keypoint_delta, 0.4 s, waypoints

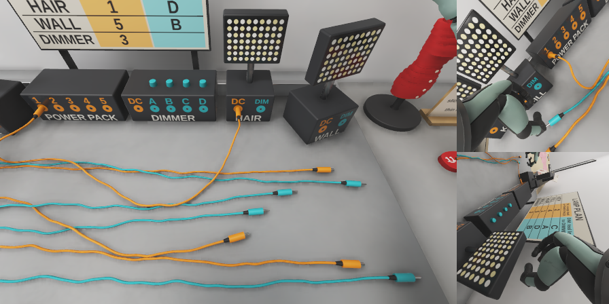R 53 134 474, 15 82 55, -97 0 26, 8, tips 15 24 91, 15 54 92, 5 37 62. L -587 335 302, 0 100 1, -11 1 -99, 10, tips 15 -23 90, 15 -55 92, 6 -36 62. Base. Head 0 34. Camera 1205, 0 79 61, 100 0 0

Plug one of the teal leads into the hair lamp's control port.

R500500501505501499497501502t500500500i500500499m500500500 L486524500499499493497500502t500500500i500501500m500500500 B500500500 E499499
